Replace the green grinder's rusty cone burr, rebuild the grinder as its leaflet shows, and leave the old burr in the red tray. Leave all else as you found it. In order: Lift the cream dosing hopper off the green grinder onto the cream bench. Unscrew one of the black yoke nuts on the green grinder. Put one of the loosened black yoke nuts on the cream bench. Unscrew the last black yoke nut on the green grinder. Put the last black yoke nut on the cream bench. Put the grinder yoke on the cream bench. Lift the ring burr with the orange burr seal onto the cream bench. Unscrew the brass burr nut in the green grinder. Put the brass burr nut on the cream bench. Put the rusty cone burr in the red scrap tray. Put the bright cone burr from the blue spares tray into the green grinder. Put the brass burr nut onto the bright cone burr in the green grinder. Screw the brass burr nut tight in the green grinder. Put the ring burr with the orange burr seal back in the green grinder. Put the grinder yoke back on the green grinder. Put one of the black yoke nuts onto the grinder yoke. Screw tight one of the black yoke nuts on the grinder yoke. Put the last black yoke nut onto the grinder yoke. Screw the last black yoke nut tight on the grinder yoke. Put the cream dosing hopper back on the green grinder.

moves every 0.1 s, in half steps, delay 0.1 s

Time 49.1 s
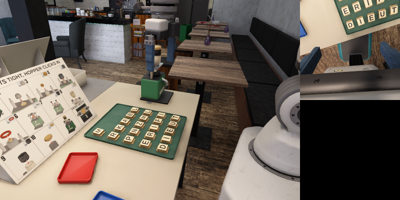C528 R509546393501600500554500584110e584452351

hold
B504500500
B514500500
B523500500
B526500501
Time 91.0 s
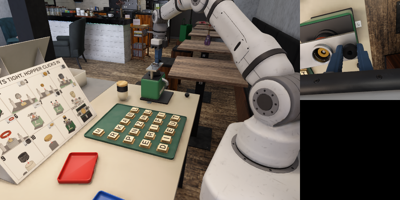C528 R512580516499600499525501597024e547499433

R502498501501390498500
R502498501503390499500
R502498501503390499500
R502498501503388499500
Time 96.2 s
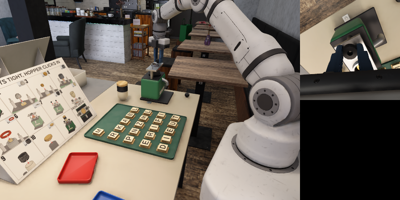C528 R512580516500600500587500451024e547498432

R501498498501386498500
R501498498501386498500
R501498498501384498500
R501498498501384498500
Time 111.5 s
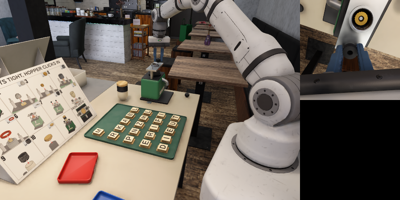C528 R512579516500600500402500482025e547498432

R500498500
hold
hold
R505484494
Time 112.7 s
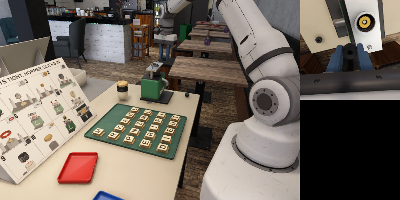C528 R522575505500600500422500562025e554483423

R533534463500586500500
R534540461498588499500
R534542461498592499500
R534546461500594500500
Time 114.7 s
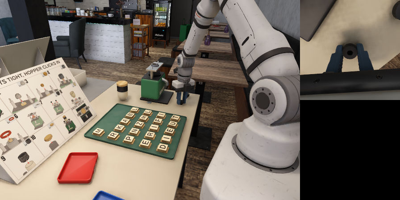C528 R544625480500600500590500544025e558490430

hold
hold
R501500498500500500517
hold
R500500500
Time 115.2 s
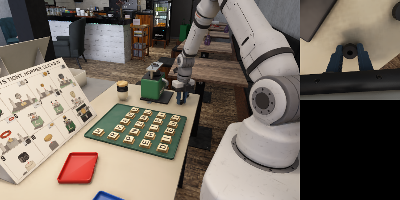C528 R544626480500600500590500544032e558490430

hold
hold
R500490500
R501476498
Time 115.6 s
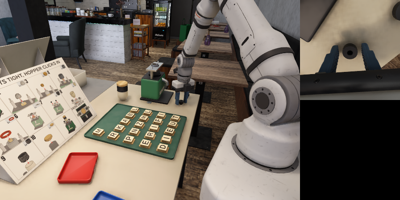C528 R544625480500600500590500544042e558489430

R497454501
R488430507500500500516
R475414515
R466410521
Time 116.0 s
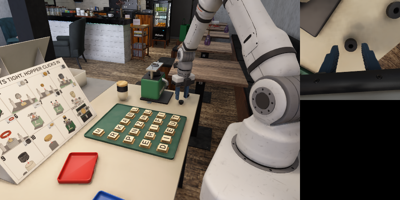C528 R542614481500600500590500544047e559482423

R462410524
R459410525
R459410527
R459412527
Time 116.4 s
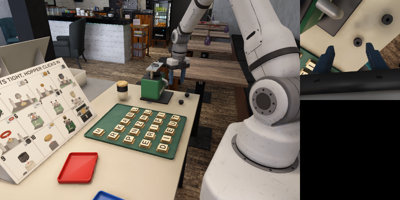C528 R534594487500600500590500544058e557477417

R453416529
R447422533
R436446543
R423474550
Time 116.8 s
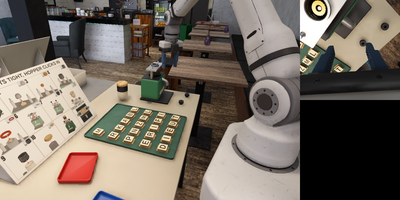C528 R523576494500600500590500544058e553478417

R428502546
R445520536
R470530521
R489532508
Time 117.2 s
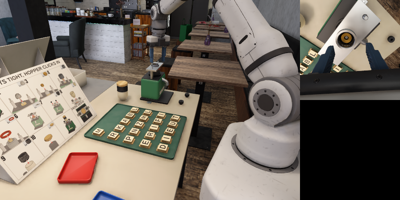C528 R509577502500600499590500544058e546488424

R497522501
hold
hold
hold
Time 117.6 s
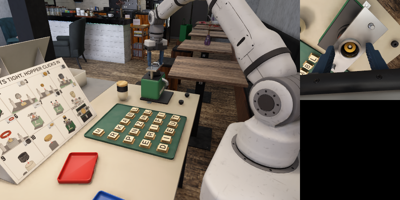C528 R508581503500600500590500544058e546489424

R503500499500500500473
hold
hold
hold
hold
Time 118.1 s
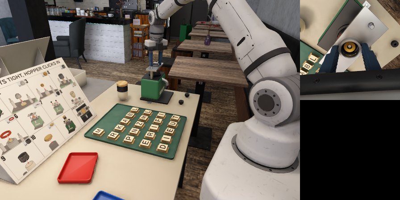C528 R508581503500600500590500544041e546489424

hold
R500494500
R500478500
R498462495
R495456478
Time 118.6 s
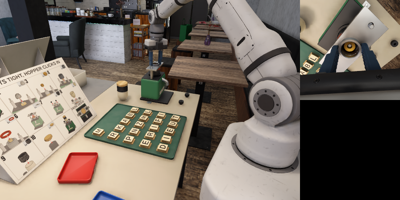C528 R508578503500600500590500544041e546487423

R489462453
R482476421
R478492401
R477500394
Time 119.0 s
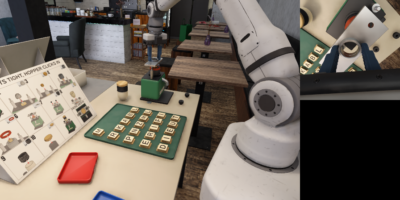C528 R505572490500600500590500544041e547477412

R475502393
R475508393
R476518396
R477528399
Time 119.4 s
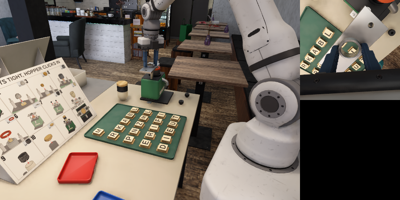C528 R500573467500600500590500544041e547468399

R478536401
R478540401
R478542401
R477540403
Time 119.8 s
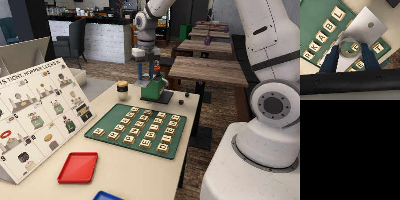C528 R495582445500600500590500544041e545465390

R477540403
R478540401
R478540401
R478540401
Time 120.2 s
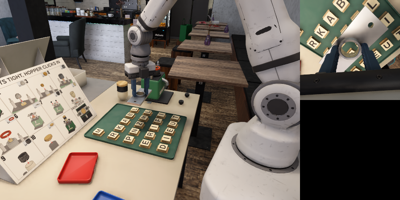C528 R491591423500600500590500544041e540465383

R478542401
R478542401
R478542401
R477540403
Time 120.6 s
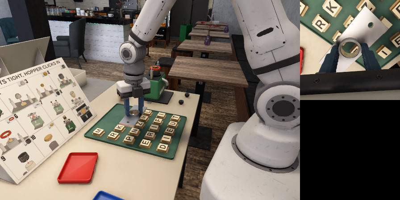C528 R486601402500600500590499544041e533466376

R475540402
R478542401
R477542403499500502500
R478544410
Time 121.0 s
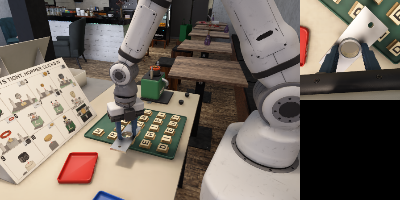C528 R481610380500600501590499544041e523470367

R482546425
R489546457
R495544487
R498536499
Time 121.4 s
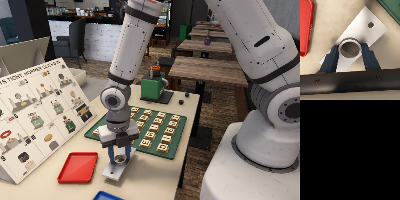C528 R478620367500600501590500544041e514477362

R500524500
R500510500
hold
hold
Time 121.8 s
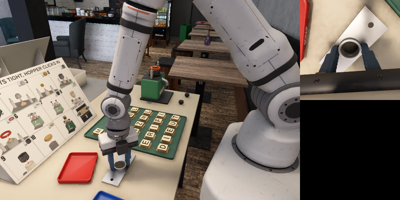C528 R478624367500600500590500544041e512479363

R500500500
hold
hold
hold
R500498500
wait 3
R500500500500500500517
hold
hold
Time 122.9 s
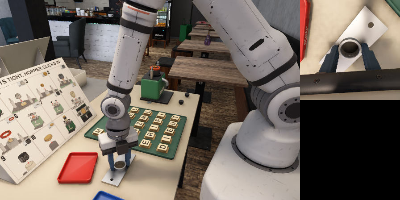C528 R478624367500600500590500544046e512479363

hold
hold
R503488504
R504472511
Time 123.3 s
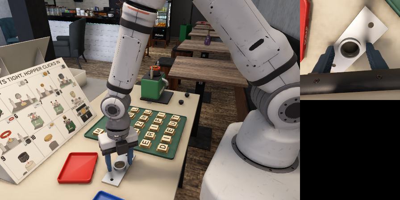C528 R478624367500600500590500544058e513478363

R508460535
R513452561500500500516
R520452585
R522458594
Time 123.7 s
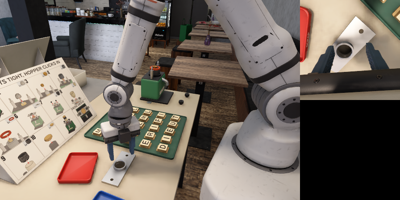C528 R480615377500600500590500544066e522472369

R522462599
R522462599
R524462600
R524460600
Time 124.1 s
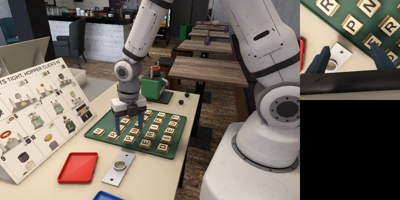C528 R485606398499600499590501544074e531468379

R522462599
R522462599
R524462600
R524462600
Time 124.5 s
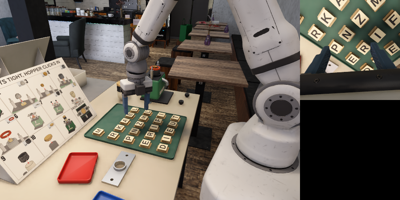C528 R490598420499600499590501544074e538467386

R522462599
R522462599
R522462599
R522460599
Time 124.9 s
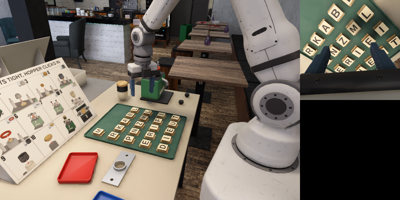C528 R495589442499600499590501544074e543468394

R522460599
R523462597
R523464597
R524462600
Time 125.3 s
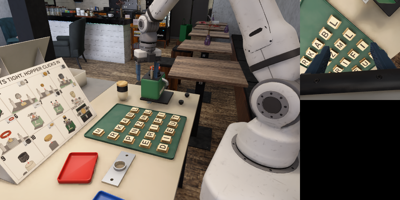C528 R499581463499600499590501544074e546471402

R523470601
R523478601
R524490604
R524500604
